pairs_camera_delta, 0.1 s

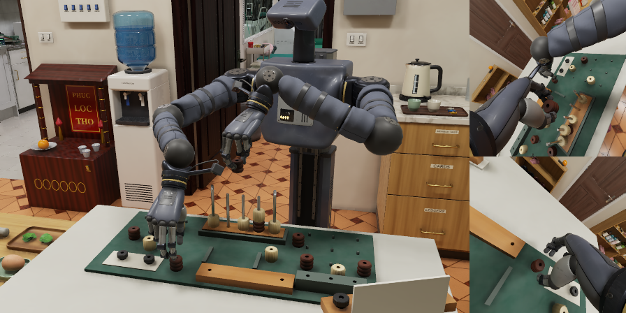R -140 212 1056, 2 94 35, -24 34 -91, 48, tips 15 15 125, 24 78 125, 7 79 125, -10 40 66, -21 39 60. L 6 13 1148, 2 94 34, 72 -25 65, 25, tips 15 -27 124, 24 -66 126, 6 -67 125, -10 -42 56, -22 -42 51. Base. Camera 630, -2 -94 -35

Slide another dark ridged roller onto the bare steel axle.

R: position x=+0 y=+0 z=+0 rotation rx=-0.1 ry=-0.1 rz=+0.2 grip=-1 thumb thumb_x=+0 thumb_y=+0 thumb_z=+0 index index_x=+0 index_y=+0 index_z=+0 ring ring_x=+0 ring_y=+0 ring_z=+0 little little_x=+0 little_y=+0 little_z=+0 | L: position x=-24 y=+9 z=+14 rotation rx=+0.1 ry=-1.3 rz=-0.4 grip=-15 thumb thumb_x=+3 thumb_y=-14 thumb_z=-4 index index_x=-1 index_y=+9 index_z=-2 middle middle_x=+0 middle_y=+6 middle_z=-2 ring ring_x=+0 ring_y=+0 ring_z=+0 little little_x=+1 little_y=+1 little_z=+0 | base forward=+0 left=+0 turn_left=+0.0
